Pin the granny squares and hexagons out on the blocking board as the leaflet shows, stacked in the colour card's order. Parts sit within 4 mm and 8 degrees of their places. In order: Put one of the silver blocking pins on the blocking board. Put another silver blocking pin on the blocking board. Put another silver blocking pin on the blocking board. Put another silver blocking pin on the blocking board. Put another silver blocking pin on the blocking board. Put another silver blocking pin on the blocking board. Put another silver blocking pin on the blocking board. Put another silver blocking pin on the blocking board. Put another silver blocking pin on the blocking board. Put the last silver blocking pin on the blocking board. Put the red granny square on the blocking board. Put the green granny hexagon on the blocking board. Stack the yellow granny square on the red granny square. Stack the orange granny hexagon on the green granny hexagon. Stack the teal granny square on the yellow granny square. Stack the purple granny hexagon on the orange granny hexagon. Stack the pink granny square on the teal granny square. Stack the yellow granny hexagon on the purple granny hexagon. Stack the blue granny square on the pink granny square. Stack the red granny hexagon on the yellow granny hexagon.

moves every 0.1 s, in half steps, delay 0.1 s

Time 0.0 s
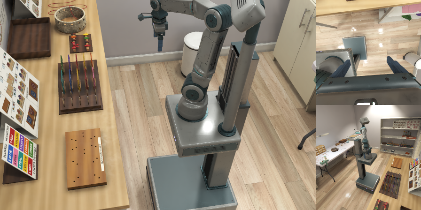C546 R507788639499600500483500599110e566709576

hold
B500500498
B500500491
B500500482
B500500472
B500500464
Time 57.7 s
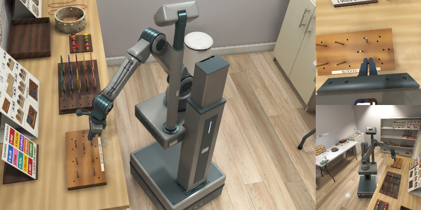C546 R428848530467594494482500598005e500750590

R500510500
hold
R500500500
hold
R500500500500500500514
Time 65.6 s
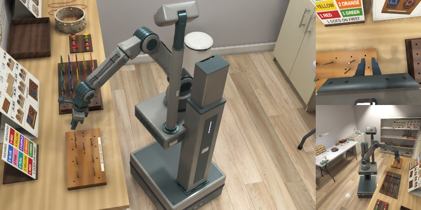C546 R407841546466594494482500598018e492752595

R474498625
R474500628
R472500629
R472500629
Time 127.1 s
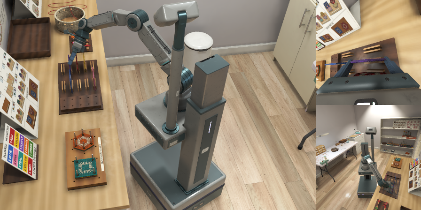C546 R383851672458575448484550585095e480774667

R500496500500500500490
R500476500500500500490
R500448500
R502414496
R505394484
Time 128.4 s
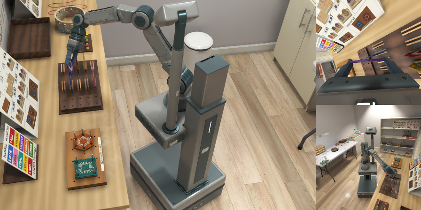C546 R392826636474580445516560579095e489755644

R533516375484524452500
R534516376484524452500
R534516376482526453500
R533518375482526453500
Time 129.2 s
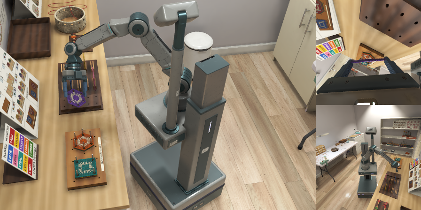C546 R407833581507570429580539546095e483756628

R534516376483526455500e482512463
R534516376485524456500e481514462
R534516379487520462500e483514465
R531516391488516471500e484514469
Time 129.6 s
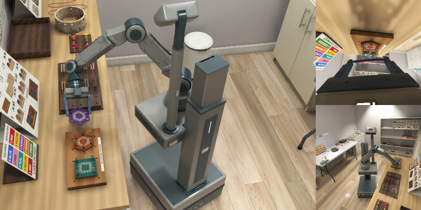C546 R414837553515557419596513526095e478759620

R522524423494510485500e485512476
R511530459
R504520485
R500506497500500500500
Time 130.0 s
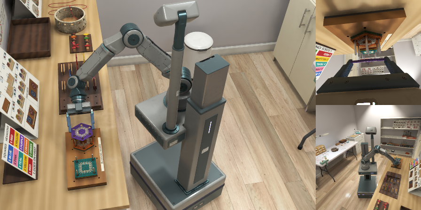C546 R419842536516550415598500518095e475761615

hold
R501500502
hold
R500504500
R500510500498500501500
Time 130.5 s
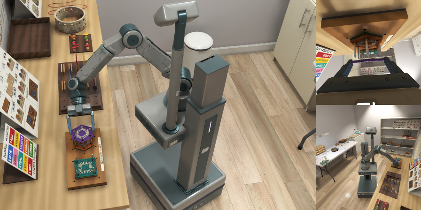C546 R419843535516550415598500518095e474762615

R500520500
R501526502
R501534502
R500538500
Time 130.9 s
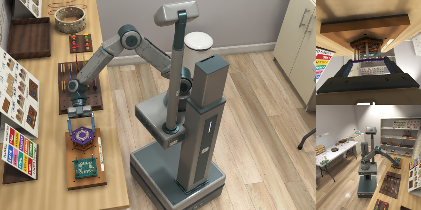C546 R419847535516550415598500518095e472764615

R500534500
R501526502
R501516502
R500508500
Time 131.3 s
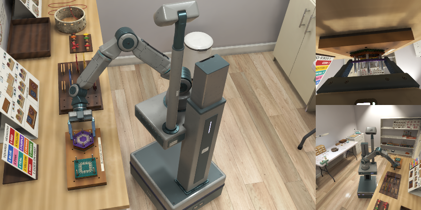C546 R419854535516550415598500518095e469767615

hold
hold
R500500500500500500515
hold
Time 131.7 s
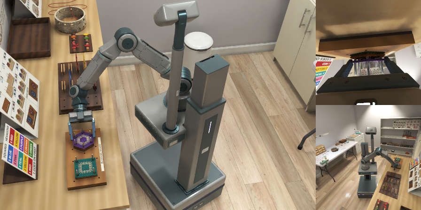C546 R419855536515550415598501518095e469768615

hold
hold
R500486507501498502500
R497464520502496503500
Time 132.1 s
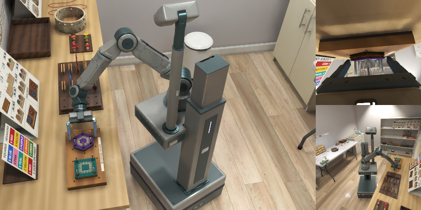C546 R419855535515550415598501518110e468768615

R497442545510488513500
R496432578520474530500
R499438604529462545500
R501458624536456551500
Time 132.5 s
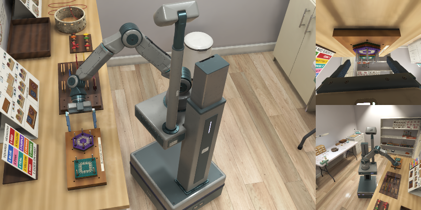C546 R418845545517558420595510528110e476760617

R503476633537454552500
R504482638537454552500
R504482638537454552500
R504484638538454554500
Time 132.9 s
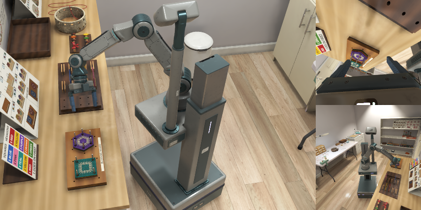C546 R419838573512582445572531562110e489750620

R504484638538454554500
R506484636537454552500
R506484636537454552500
R504484638538454554500
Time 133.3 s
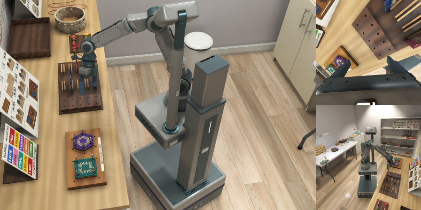C546 R420834603490595470533532589110e506743623

R504486635537454552500
R504492628536458548500
R503508603530466540500
R504530562518480524500
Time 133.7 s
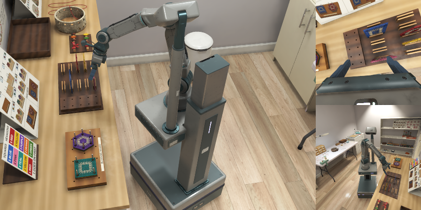C546 R420831632460591487492510599110e521739624

R501538527508492511500
R499522508
hold
R502500499500500500500
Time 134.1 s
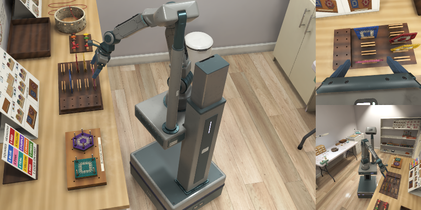C546 R420837640451587491482500598110e521739626

hold
hold
R501510502500500503500
R501522502
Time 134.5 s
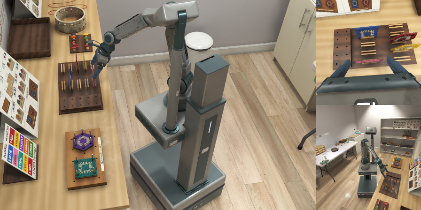C546 R421837640451587491482500598110e521739626

R501532502
R500538500
R500532500
R500522500
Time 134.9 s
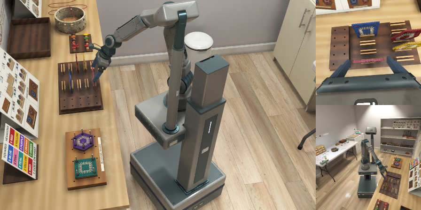C546 R421843641450586491482500598110e518740628

R500512500
R501506502500500500460
R501502502500500500460
R500500500500500500460
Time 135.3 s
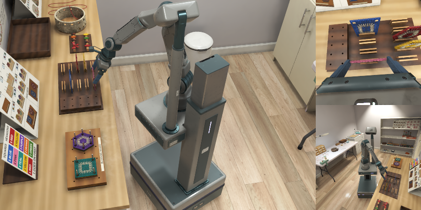C546 R421847641450586491482500598105e516740629

R500500500500500500490
R500496500500500500490
R500474500500500500490
R499450496501500502500
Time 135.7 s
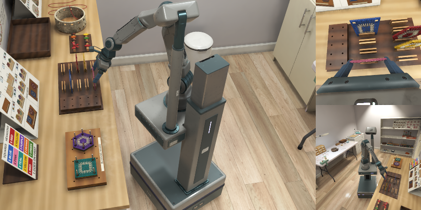C546 R421846641450586491482500598095e516740629

R502432476507494502500
R503428448514486502500
R506452415528472504500
R508482391540458507500
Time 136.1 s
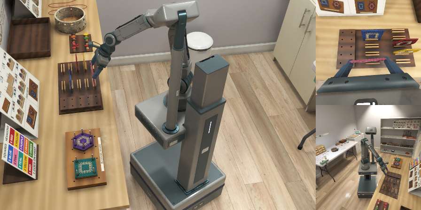C546 R421832633449586494474492596095e525738623

R508496381547452509500
R509498386547452509500
R510498387547452509500
R509500386549450508500
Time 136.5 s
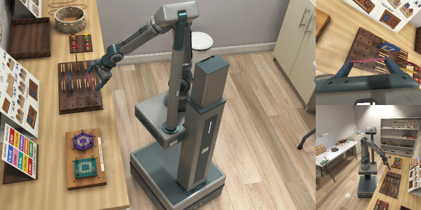C546 R423831607444583504446459573095e530737618

R509500383550448510500
R509498380550448510500
R511498382551448511500
R511500382551448511500
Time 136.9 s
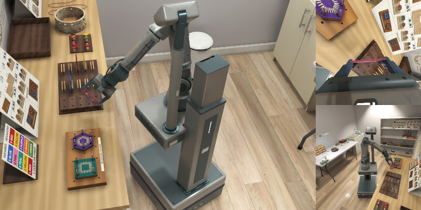C546 R426831581435575511429435528095e526738615

R510500384551448511500e447514467
R510500384550448510500
R510500384552448509500
R510500387553448510500
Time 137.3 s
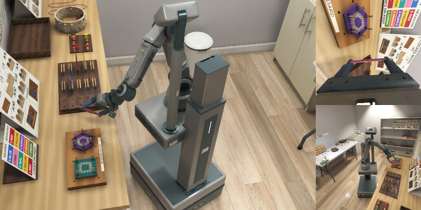C546 R428831556425565511434430473095e515741608

R511502389551446511500
R511500389550446510500
R509500390550448510500
R509500390550448510500
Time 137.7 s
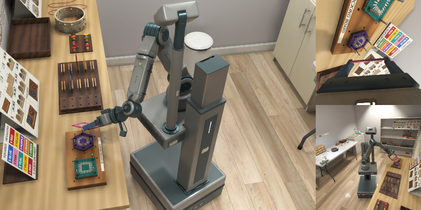C546 R430831531417556504460446426095e504746598

R508498391550448510500
R506498392551448511500
R507516400548450511500
R505540411544452509500
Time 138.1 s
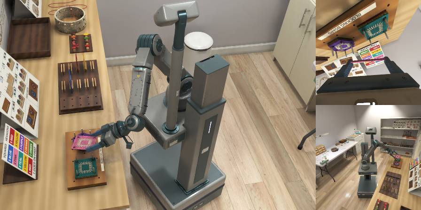C546 R432832507414551492497479402095e497753586

R503552438532466506500
R501554472517482502500
R501538494506492501500
hold
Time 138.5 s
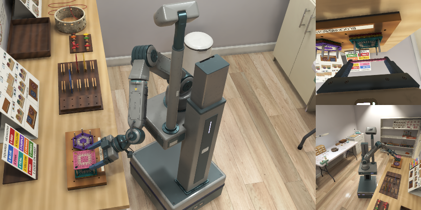C546 R433842496415550484518500402095e491761577

hold
R500498500
R500500500
R500504500
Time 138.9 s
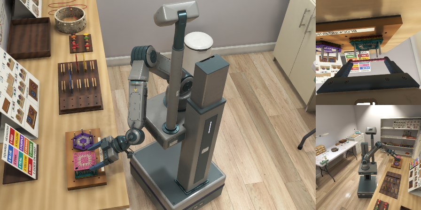C546 R433843496415550484519500402095e491762576

R498508501
R498516501497500500500
R500526500
R500530500
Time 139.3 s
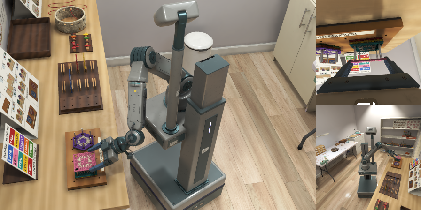C546 R432846496415550483519499402095e490763576

R500532500
R501528502
R501524502
R500516500
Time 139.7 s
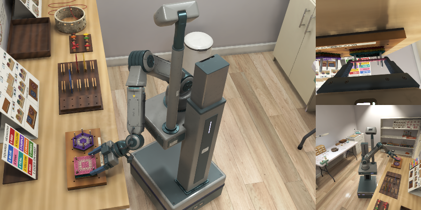C546 R432852496415550483519499402095e488766573

R500508500
hold
hold
R500500500500500500515
hold
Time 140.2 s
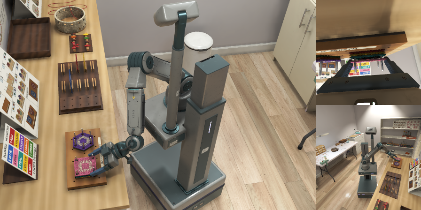C546 R432854496415550483519499402095e487767572

hold
hold
R500492500
R501470502
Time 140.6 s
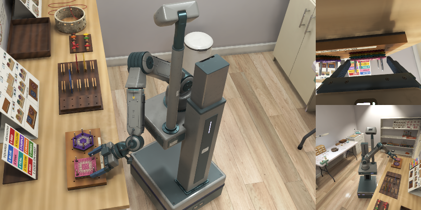C546 R432854496415550483519499402110e487767572

R498446514500502500500
R494428545497504500500
R488430580491512494500
R483454610475526487500
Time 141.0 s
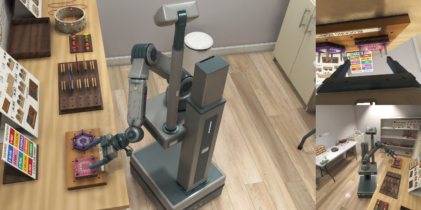C546 R431842503415550484516497401110e491760579

R480482626461540482500
R478492630456550478500
R479494631455552477500
R481494630452552476500
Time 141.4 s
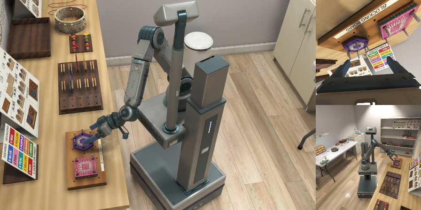C546 R427837530419559494484468407110e499749595

R481494630452552476500
R479492629453552475500
R479494629453552475500
R481494627455552477500
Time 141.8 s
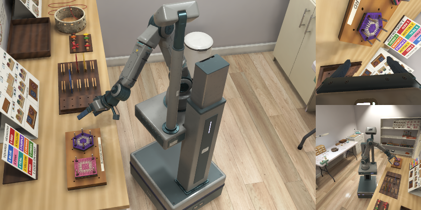C546 R422836558430572500445446437110e510742609

R481494625455550477500
R482494619456548478500
R481494615457546480500
R481494615457546480500
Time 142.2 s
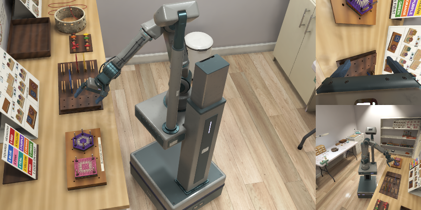C546 R418834585442582497420443482110e519739617

R483494616456548478500
R482494619455548477500
R481492620455548477500
R481494620453548478500
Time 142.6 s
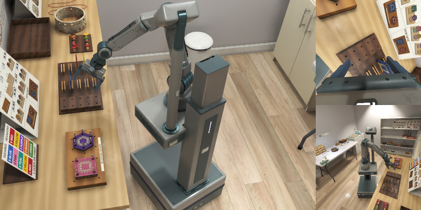C546 R414833611454588487414459530110e519739625

R481494620454548479500
R482494622456548478500
R482494622455550477500
R480494623453550478500
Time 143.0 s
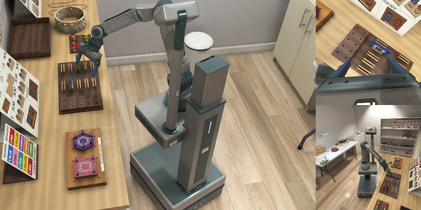C546 R410831637461588472428490568110e513743639

R480494623454548479500
R480494623456548478500
R479498621456548478500
R482518612460544480500
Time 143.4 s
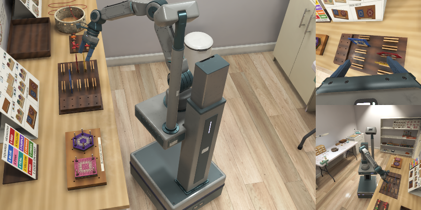C546 R405830664462581456459527587110e506751657

R485542596465538484500
R490554560477524490500
R494552525489512496500
R498532504
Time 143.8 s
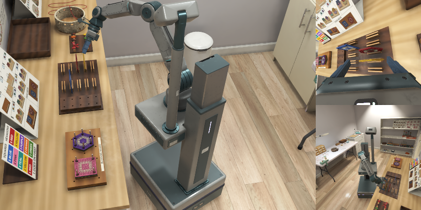C546 R403839682459575448483550585110e499763671

hold
hold
hold
R501510494
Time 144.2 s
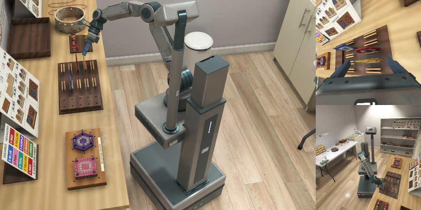C546 R403842682458575448484550585110e498765673

R500522487
R501532482
R503536480501500502500
R504530482
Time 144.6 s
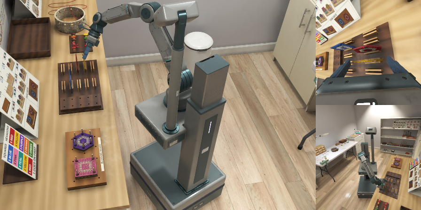C546 R403847679458575448484550585110e498765673

R503520488
R501512492
R502506496500500500460
R500502500500500500460
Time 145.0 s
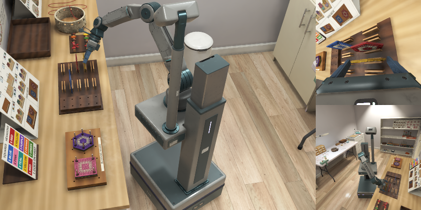C546 R403851676458575449484550585110e498765674

R500500500500500500460
R500500500500500500490
R500496500500500500490
R500474500500500500490
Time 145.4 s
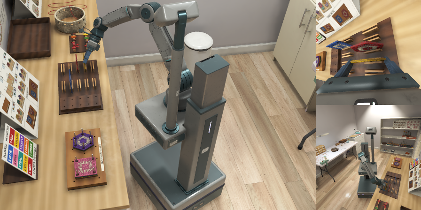C546 R403851676458575449484550585095e498765674

R502450496
R504432472499500498500
R506432442498502494500
R510458407494510479500
